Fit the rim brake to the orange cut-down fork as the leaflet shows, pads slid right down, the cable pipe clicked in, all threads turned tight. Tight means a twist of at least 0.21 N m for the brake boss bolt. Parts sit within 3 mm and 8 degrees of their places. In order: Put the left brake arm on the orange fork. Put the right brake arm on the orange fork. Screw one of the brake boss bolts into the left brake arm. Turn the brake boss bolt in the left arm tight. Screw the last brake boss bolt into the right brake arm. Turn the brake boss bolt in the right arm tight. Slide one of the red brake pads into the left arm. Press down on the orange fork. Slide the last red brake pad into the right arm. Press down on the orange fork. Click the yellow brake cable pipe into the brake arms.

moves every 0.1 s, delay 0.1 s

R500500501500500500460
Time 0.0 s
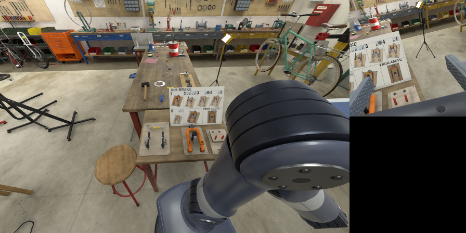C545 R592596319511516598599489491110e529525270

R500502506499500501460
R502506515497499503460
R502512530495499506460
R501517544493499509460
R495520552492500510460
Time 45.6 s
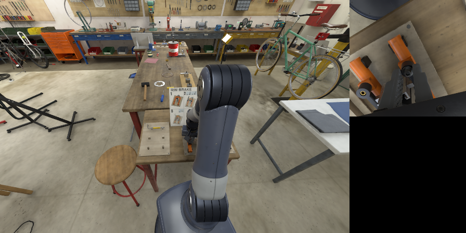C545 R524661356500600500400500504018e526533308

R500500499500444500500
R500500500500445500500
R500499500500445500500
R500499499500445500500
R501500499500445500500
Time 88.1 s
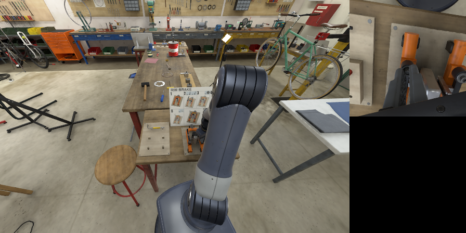C545 R545661358500600501408501461009e535534309

R500500498499555500500
R500500498499556500500
R499500498500555500500
R499500498500556500500
R499500498500555501500
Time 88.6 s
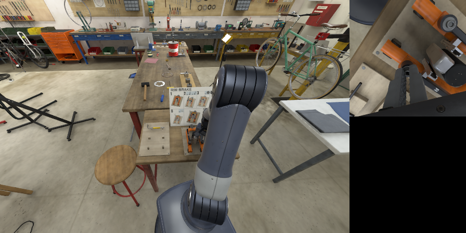C545 R545662358501600501420500561009e535534309

R499500498500555501500
R499500499500556500500
R499500499500555500500
R499501499500555501500
R499501499500555501500
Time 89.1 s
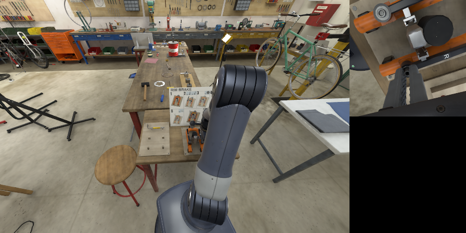C545 R545662358501600501511499599009e535534309

R499501499500556500500
R499501499500555500500
R499501500500555500500
R499501500500556500500
R499501500500543500510
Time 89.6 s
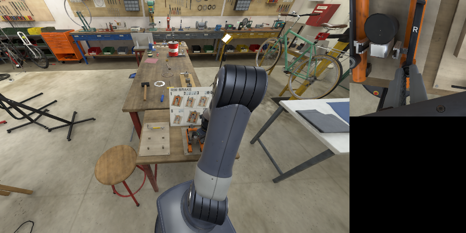C545 R545662357500600500591499541009e535534309

R499501500500521500509
R500500500
hold
R500499500500488500500
R500499500500466501500
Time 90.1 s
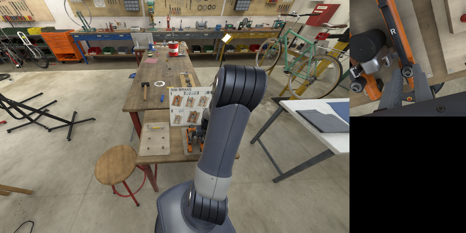C545 R545662357501600500600499503018e535535310

R500499499500449501500
R500499499500444500500
R500499500500444500500
R500500500500445500500
R500500499500445500500
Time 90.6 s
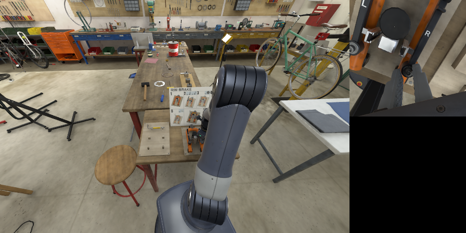C545 R545662357500600500563500578018e535534309

R500500499500444501500
R500500500500444501500
R501500500500445500500
R500499500500444500500
R500499499500445500500
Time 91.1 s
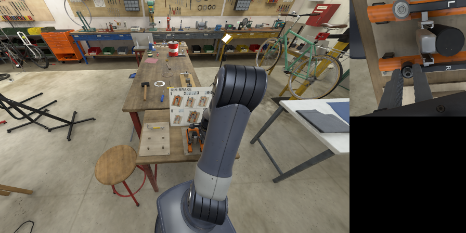C545 R545662357500600500464500593018e535535310

R500500500500445500500
R500500500500444500500
R500500500500444501500
R500500499500443501500
R501500499500444500500
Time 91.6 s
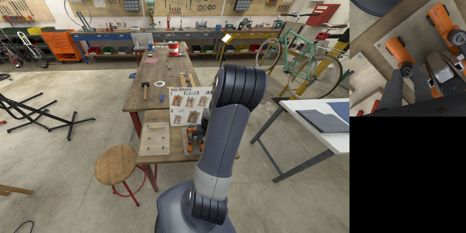C545 R545662357500600500401500516018e535534309

R500499499500444500500
R500499500500444500500
R500500500500444500500
R500500500500445500500
R500500500500445500500
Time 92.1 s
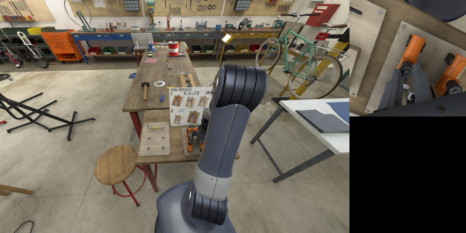C545 R545662357500600500437500422018e535534309

R500499500500445500500
R500500499500445500500
R501500499500456501500
R501500499500478501500
R500499500
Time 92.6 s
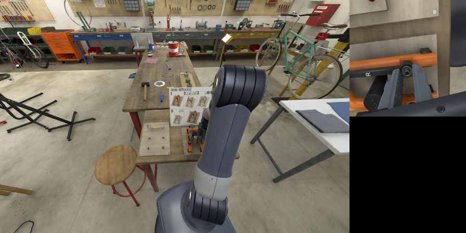C545 R545662357500600500528500404018e535535310

hold
hold
hold
R500500500500500500483
hold
hold
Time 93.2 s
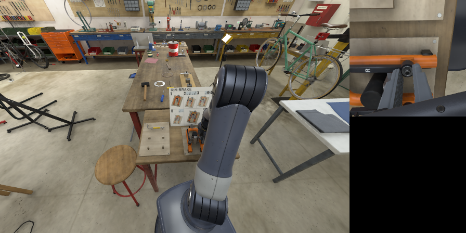C545 R545662358500600500533500406016e535535310

hold
R500500499501504500500
R500500499501524500500
R500501499500544500500
R501502499499554500500
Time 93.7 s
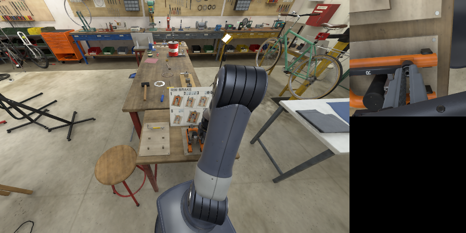C545 R545662358500600501519501402009e535534309

R501502499499555500500
R500503499499556500500
R500504499500556500500
R500504499500556500500
R500505498499556500500
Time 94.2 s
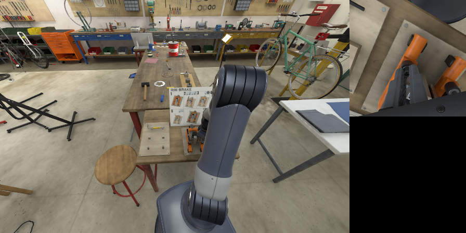C545 R545662358500600501426501433009e535535310

R500506498499556500500
R500506498499556500500
R500507498499556500500
R500508498499556500500
R499508498500555501500
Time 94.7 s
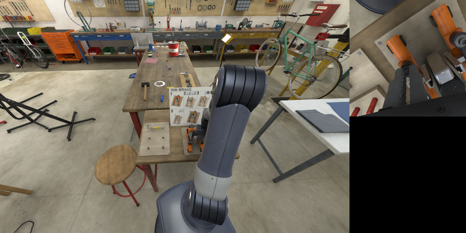C545 R545662358501600501405501531009e535535310

R499509498500555501500
R499510498499555500500
R499510498499555500500
R499511499500557500500
R499511499500556501500
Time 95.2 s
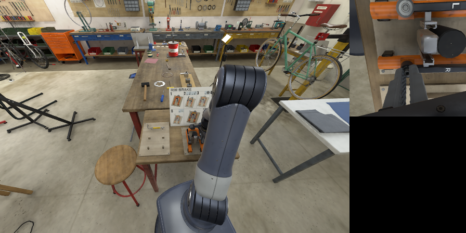C545 R545662358501600501478499597009e535535310

R499511499499549501500
R499511499499546501500
R499511499499544500500
R499511499500544500500
R500511499500543500500
